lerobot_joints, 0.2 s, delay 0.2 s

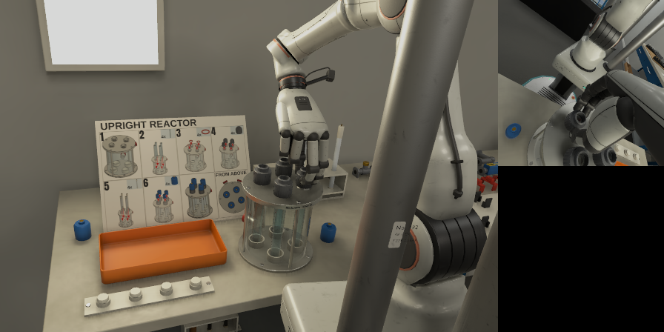R joints -14 15 101 -40 125 143, 434 87 228, 0 -1 -100, -99 -11 0, 32, tips 19 39 176, 34 94 177, 9 92 178, -14 60 80, -31 59 73. Torso joints 494. Base. Camera -405 374 642, 89 -16 -42, -15 -99 7
{"j1.pos": -13.8, "j2.pos": 15.4, "j3.pos": 100.6, "j4.pos": -40.0, "j5.pos": 125.5, "j6.pos": 143.1, "grip.pos": 24, "thumb_x.pos": 19.3, "thumb_y.pos": 39.3, "thumb_z.pos": 176.0, "index_x.pos": 33.6, "index_y.pos": 93.6, "index_z.pos": 177.5, "middle_x.pos": 9.2, "middle_y.pos": 91.8, "middle_z.pos": 177.6, "ring_x.pos": -14.3, "ring_y.pos": 60.0, "ring_z.pos": 79.9, "little_x.pos": -31.2, "little_y.pos": 59.4, "little_z.pos": 72.7, "t1.pos": 494.0, "forward.pos": 0.0, "left.pos": 0.0, "turn_left.pos": 0.0}

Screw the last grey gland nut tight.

{"j1.pos": -6.3, "j2.pos": 14.1, "j3.pos": 102.5, "j4.pos": -24.9, "j5.pos": 119.4, "j6.pos": 163.2, "grip.pos": 13, "thumb_x.pos": 27.1, "thumb_y.pos": 69.4, "thumb_z.pos": 166.0, "index_x.pos": 31.6, "index_y.pos": 79.6, "index_z.pos": 173.5, "middle_x.pos": 8.2, "middle_y.pos": 77.6, "middle_z.pos": 172.2, "ring_x.pos": -14.4, "ring_y.pos": 60.6, "ring_z.pos": 79.3, "little_x.pos": -30.7, "little_y.pos": 59.5, "little_z.pos": 72.7, "t1.pos": 493.8, "forward.pos": 0.0, "left.pos": -0.1, "turn_left.pos": 0.0}
